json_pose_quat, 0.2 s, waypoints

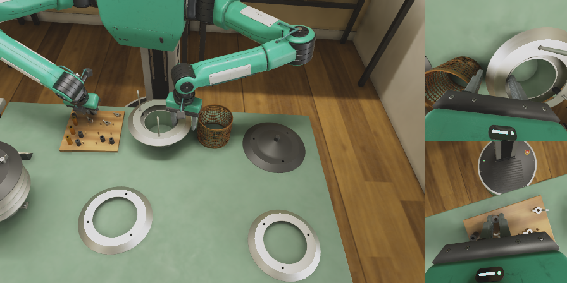R 426 -143 32, -38 1 -92, 0 100 1, 14. L 486 219 95, 0 0 -100, -12 -99 0, 60. Camera 1215 336 945, -62 -1 -79, -11 99 8
{"right": {"position": [0.426, -0.143, 0.032], "rotation": [0.196, 0.000, -0.981, -0.006], "gripper": 0.014}, "left": {"position": [0.486, 0.219, 0.095], "rotation": [0.002, -0.998, 0.058, -0.001], "gripper": 0.060}}

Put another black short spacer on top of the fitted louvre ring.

{"right": {"position": [0.429, -0.140, 0.054], "rotation": [0.195, 0.000, -0.981, -0.006], "gripper": 0.000}, "left": {"position": [0.486, 0.219, 0.114]}}
